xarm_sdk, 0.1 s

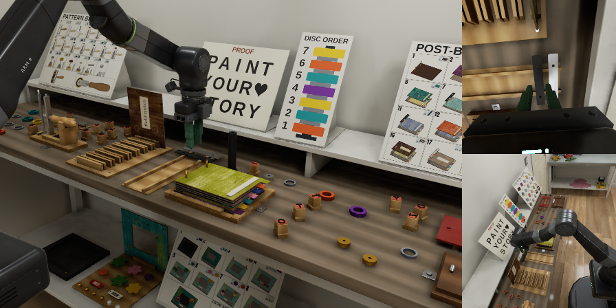R 685 -111 58, 0 0 -100, 100 -9 0, 26. Base. Camera -243 -716 462, 82 43 -37, 47 -88 2
arm.set_servo_cartesian([685.2, -110.5, 57.9, 179.9, 0.0, 84.9])
arm.set_gripper_position(203)
base.move(0.0, 0.0, 0.0)

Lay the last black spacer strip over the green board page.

arm.set_servo_cartesian([684.7, -110.6, 51.1, 179.9, 0.0, 84.9])
base.move(-0.1, 0.1, 0.0)
